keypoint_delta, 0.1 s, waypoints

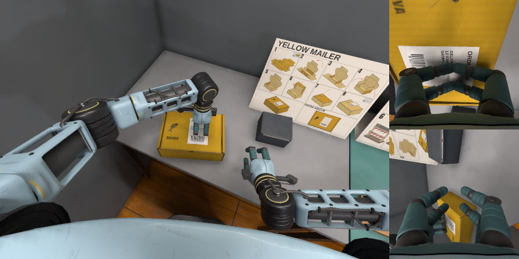R 193 548 224, 7 61 79, -6 79 -61, 22, tips 19 -19 131, 19 19 131, -19 19 131, -19 -19 131. L 26 597 368, 0 100 -1, 9 1 100, 0, tips 19 5 108, 19 -6 108, -19 -6 108, -19 5 108. Base. Head 6 59. Camera 1468, 0 86 51, 100 0 0

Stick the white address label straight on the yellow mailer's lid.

R500500502501498502500505496t500500500i500501500m500501500r500500500 L498483513502500501502500501t500496498i500507496m500507496r500494496 B500500500 E501500
